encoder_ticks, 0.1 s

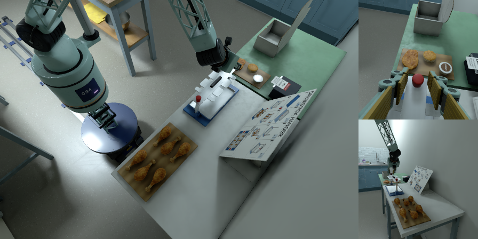R joints -26 43 109 84 39 41, 692 567 187, 0 70 -71, 100 1 2, 45. Torso joints 224. Base. Camera 982 -157 956, -32 35 -88, 74 67 -1
1747,2535,3284,3006,2495,2518,45,224,0,0,2048

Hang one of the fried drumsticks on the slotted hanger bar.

1757,2515,3286,2976,2502,2535,45,225,0,0,2048
